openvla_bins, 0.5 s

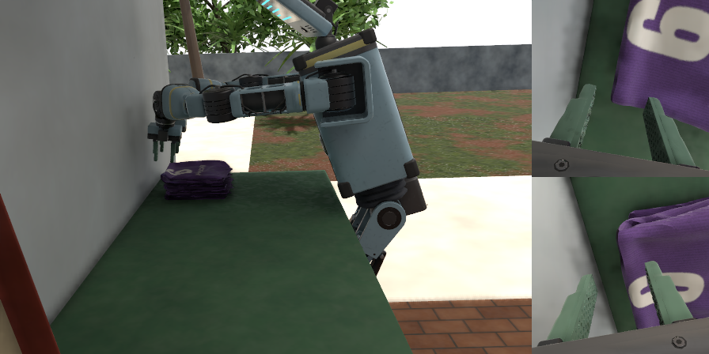R -369 -106 1833, -10 98 19, 99 9 7, 46. L -360 -67 1696, -11 92 37, 99 10 6, 46. Base. Camera 539, -3 -96 -27

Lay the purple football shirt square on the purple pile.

150 109 125 131 100 119 130 140 113 118 125 127 126 130 128 128 128
